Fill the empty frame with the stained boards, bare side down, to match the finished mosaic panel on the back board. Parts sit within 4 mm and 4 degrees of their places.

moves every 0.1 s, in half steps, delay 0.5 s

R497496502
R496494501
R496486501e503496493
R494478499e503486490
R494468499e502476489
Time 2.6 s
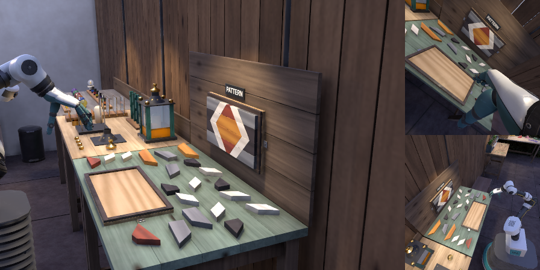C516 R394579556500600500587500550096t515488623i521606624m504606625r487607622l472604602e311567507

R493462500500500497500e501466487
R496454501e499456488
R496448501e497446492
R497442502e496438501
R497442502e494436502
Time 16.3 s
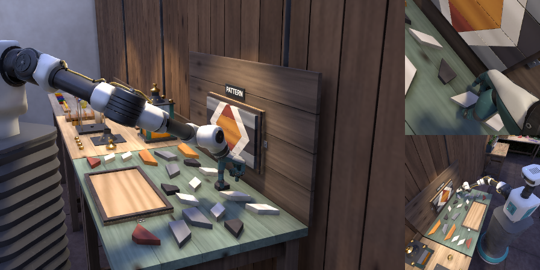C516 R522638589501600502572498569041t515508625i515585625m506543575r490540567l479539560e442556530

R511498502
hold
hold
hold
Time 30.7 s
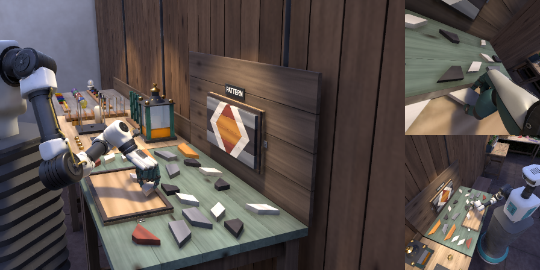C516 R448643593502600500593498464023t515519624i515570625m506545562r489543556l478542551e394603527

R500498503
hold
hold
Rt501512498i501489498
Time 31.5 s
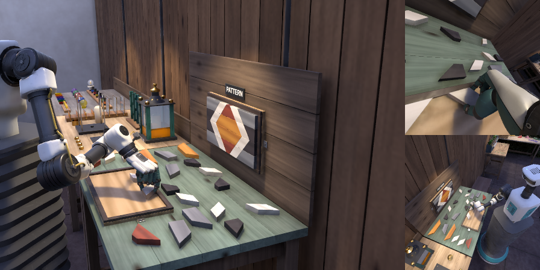C516 R449646593503600500593498464024t515519624i515570625m506545562r489543556l478542551e393604528

R504470509500496500500t500479499i500523499m500499507r501497503l501498505
R514470519500484500500t500485500i500518500m500498507r500498506l500499504
R528474532498472501500m500499507r500499504l501498504
R545484546498460501500m500500505r500500503l501499504
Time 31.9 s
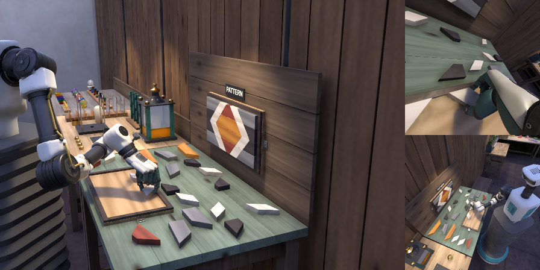C516 R449646593504600500593497465027t515517624i515573626m506545562r489543556l478542551e392604528

R559492558500450500500r500500502l501499504
R568496567500440500500r500500502
R571496572500436500500m500500501r500500502
R571496572500436500500r500500502
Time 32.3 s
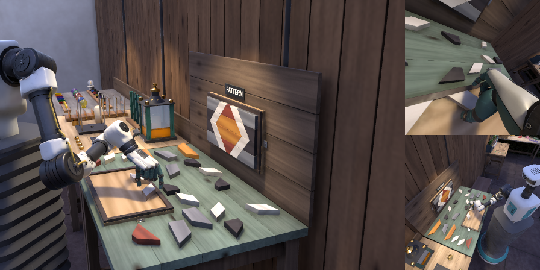C516 R451641595503600500596497471054t515499624i514594625m506543569r490540561l478540555e399602527

R573496573500436500500r500500502
R571496572500434500500
R573496573500434500500
R570496570500436500500
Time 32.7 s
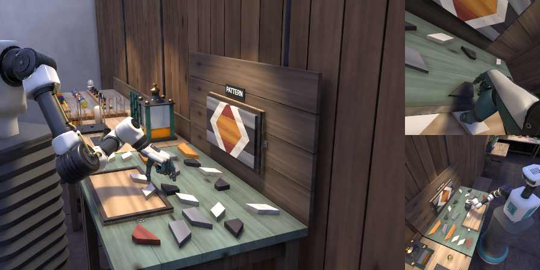C516 R463640606502600500600498506055t515499624i514594626m506543573r490540564l479539559e413594528

R570496570500438500500
R567496565500440500500
R566496564500442500500
R560498560502446499500
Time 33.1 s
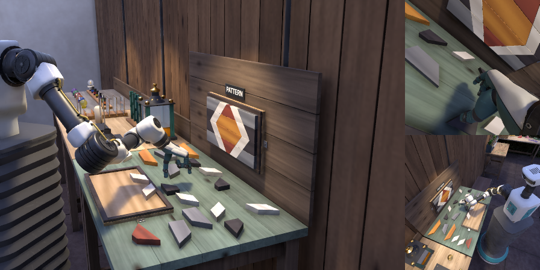C516 R477640620501600500587499548055t515499624i514594626m506543574r490540566l479539559e423590535

R555504556500450497500
R545510546500456497500
R533514535499466498500
R519512523499478498500
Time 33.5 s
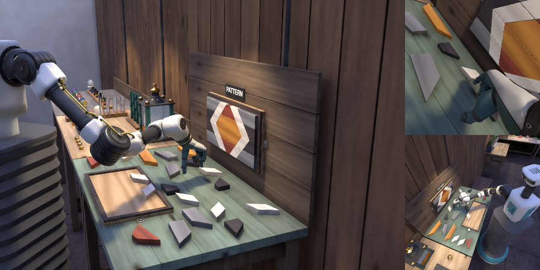C516 R491640633500600500560500580055t515499624i514594626m506543574r490540566l479539559e429589552

R505506511
hold
hold
hold
